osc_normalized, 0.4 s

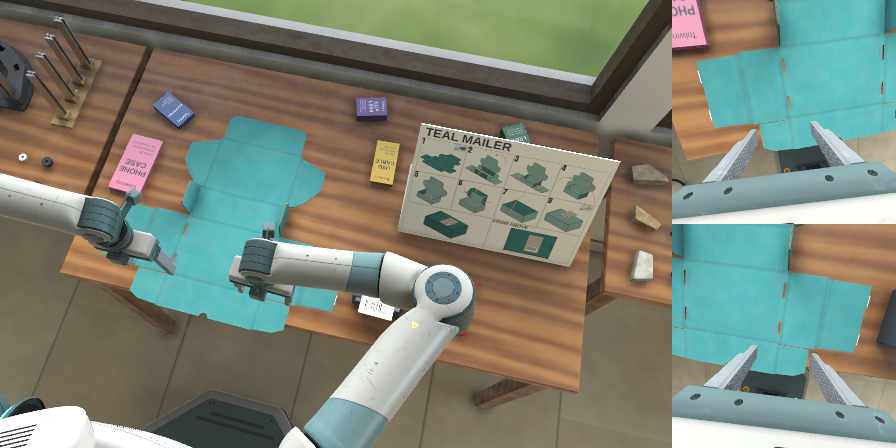R 471 -76 74, 1 9 -100, 0 -100 -9, 96. L 469 200 75, 0 -9 -100, 1 -100 9, 96. Base. Camera 175 -322 1368, 36 10 -93, 25 -97 0

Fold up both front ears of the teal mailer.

[-0.079, -0.040, -0.147, -0.024, 0.005, 0.010, -0.50, -0.082, 0.034, -0.149, 0.022, 0.001, 0.000, -0.51, 0.000, 0.000, 0.000]
